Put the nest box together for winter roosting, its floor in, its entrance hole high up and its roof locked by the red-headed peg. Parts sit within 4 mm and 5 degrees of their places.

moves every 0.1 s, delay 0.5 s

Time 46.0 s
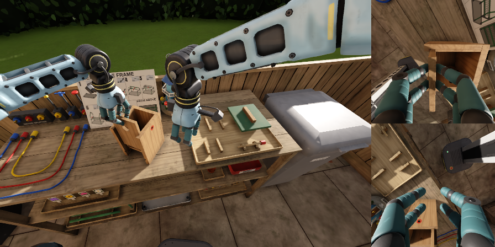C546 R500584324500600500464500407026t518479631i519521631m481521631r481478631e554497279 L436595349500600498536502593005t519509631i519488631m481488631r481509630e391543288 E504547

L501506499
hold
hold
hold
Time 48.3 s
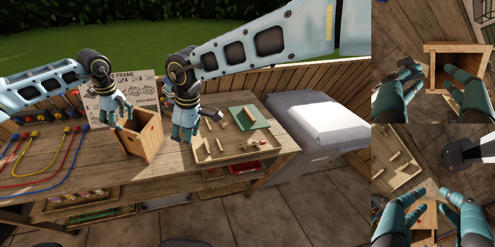C546 R500585324500600500464500407024t518480631i519520631m481520631r481480631e554497280 L436595350500600499536501593040t519528631i519472631m481472631r481528631e391543288 E504547

hold
B503495499
B507487498
B513478497
B518470495
B523461494
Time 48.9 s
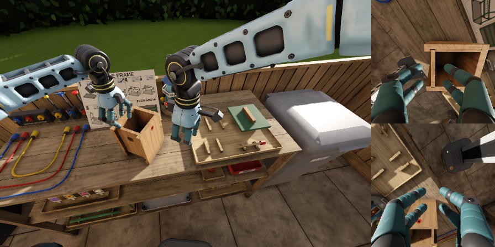C546 R500585324500600500464500407024t518480631i519520631m481520631r481480631e554497280 L436593349500600498537501593040t519528631i519472631m481472631r481528631e391542288 E504547

B526454493
B529449492
B531446491
B533443491
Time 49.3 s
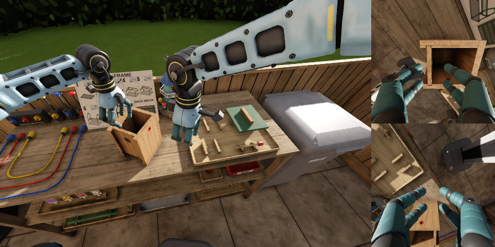C546 R501585324501600500464500407024t518480631i519520631m481520631r481480631e556497281 L437593350500600499537501593040t519528631i519472631m481472631r481528631e394542290 E504547

B534442491
B534442491
B532444491
B530447491
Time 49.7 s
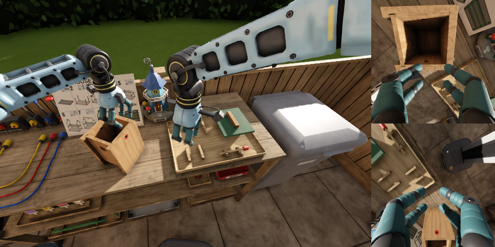C546 R500585324500600500464500407024t518480631i519520631m481520631r481480631e555497280 L437593350500600498537502593040t519528631i519472631m481472631r481528631e392542288 E504547

B528452492
B525458493
B520465495
B515473496
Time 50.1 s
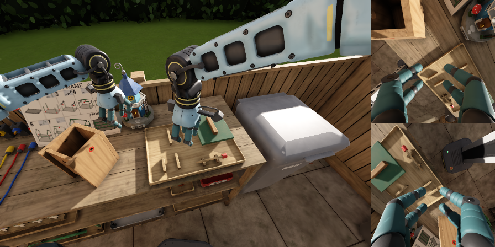C546 R500585324500600500464500407024t518480631i519520631m481520631r481480631e554497279 L436593350500600498537502593040t519528631i519472631m481472631r481528631e391542288 E504547

B511482497
B506491498
hold
hold
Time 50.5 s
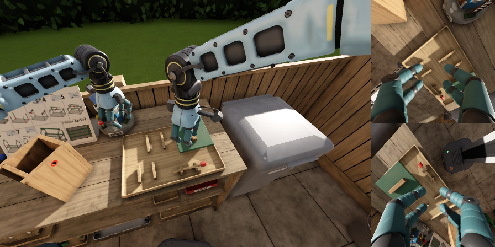C546 R499585323500600500464500407024t518480631i519520631m481520631r481480631e553497279 L436593349500600498536502593040t519528631i519472631m481472631r481528631e390542288 E504547

hold
hold
hold
hold
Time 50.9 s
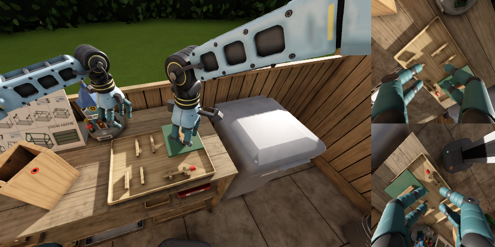C546 R499585323500600500464500407024t518480631i519520631m481520631r481480631e552497279 L436593349499600498536502593040t519528631i519472631m481472631r481528631e390542287 E504547

hold
hold
R500500498 L501500498
R501506499500498500500 L508502501500503500500
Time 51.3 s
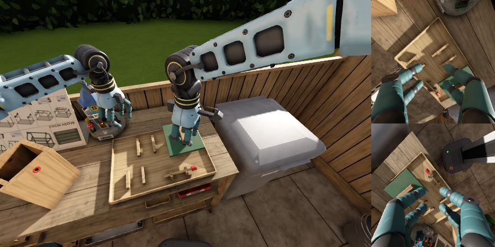C546 R500585324500600500464500407024t518480631i519520631m481520631r481480631e554497280 L436593350500600499537501593040t519528631i519472631m481472631r481528631e392542288 E504547

R502514500500495500500 L517506504500507500500
R502528501500489500500 L533512509500514500500
R501540501500484500500 L547518513501520500500
R500550501500481500500 L558523517501525500500
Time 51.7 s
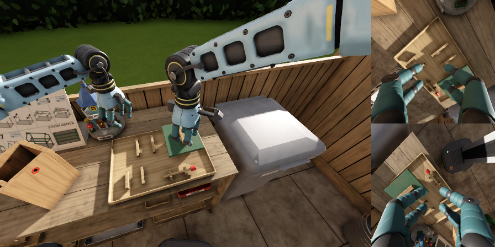C546 R500585324500600500464500407024t518480631i519520631m481520631r481480631e554497279 L436593349500600498537502593040t519528631i519472631m481472631r481528631e391542288 E504547

R500555501500479500500e495530526 L564526518501527500500
R500558501500478501500e498535528 L567527519501528500500
R500559501501477501500e501540530 L568528519501529499500
R500559501501477501500e502544529 L569528519501529499500
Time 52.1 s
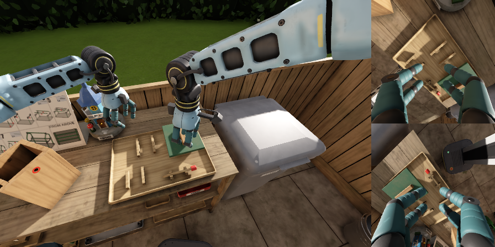C546 R500589324500600500469500405024t518480631i519520631m481520631r481480631e554499282 L440595351500600498542502591040t519528631i519472631m481472631r481528631e394542291 E504547

R500559501501478500500e505551529 L567530518501529499500
R499558501501479500500e507554526 L564534517502528499500
R499557501501481501500e507557523 L558540515502526499500
R500553501501485501500e508555518 L548544513502522499500
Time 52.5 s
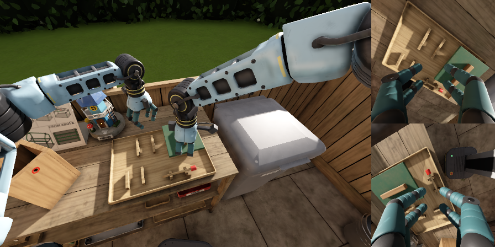C546 R499605325501600499490499400024t518480631i519520631m481520631r481480631e552507289 L459603357499600498566502575040t519528631i519472631m481472631r481528631e408545301 E504547

R500547500501489501500e509550513 L537544509501517499500
R500535499e505540509 L523537505501511499500
R500523499501497500500e501526505 L512527502
R501513499 L504515500
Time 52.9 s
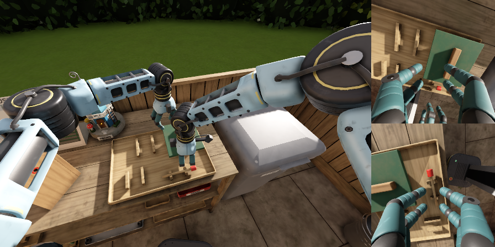C546 R499625326501600499515499401024t518479631i519520631m481520631r481480631e552522298 L479613364499600498586501551040t519528631i519472631m481472631r481528631e427550309 E504547

hold
L500502498501500500500
R500500499 L500500499
hold
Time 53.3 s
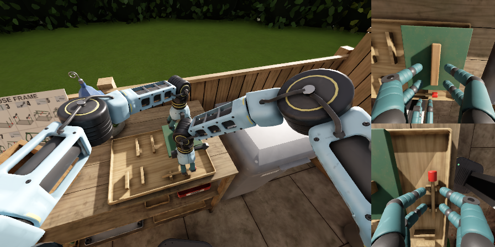C546 R498640326500600500530500404024t518479631i519520631m481520631r481480631e554538303 L492626368500600499595501532040t519528631i519472631m481472631r481528631e444557310 E504547

hold
hold
hold
hold
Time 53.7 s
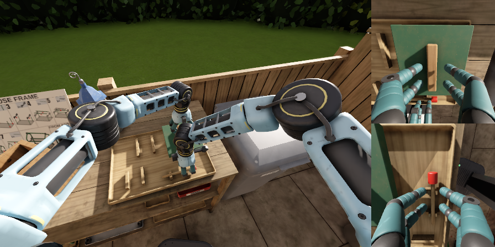C546 R499644326500600500530500405024t518479631i519520631m481520631r481480631e554541303 L494631368500600500595500530040t519528631i519472631m481472631r481528631e446560310 E504547

L499499498
R500499499
L499499498
L499499498
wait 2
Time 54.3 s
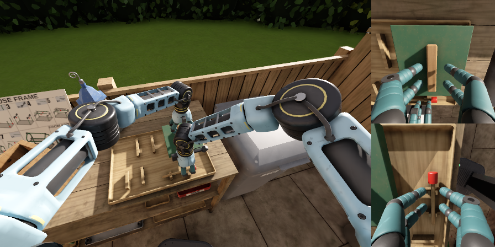C546 R499644326500600500530500405024t518479631i519520631m481520631r481480631e554541303 L494631369500600500595500530040t519528631i519472631m481472631r481528631e446560310 E504547

hold
R500502499 L500501498
R500504499e502509501 L500504498
R500508499e502515502 L501508498
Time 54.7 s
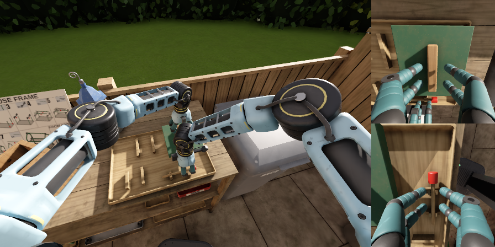C546 R498644326500600500530500405024t518479631i519520631m481520631r481480631e554541303 L493631368500600500595500530040t519528631i519472631m481472631r481528631e446560310 E504547

R500511499e502518502 L501511498
R500514499 L500513498
R500515498500500500500 L500515498
R500513498 L499513498
R500510499e501513501 L500510498
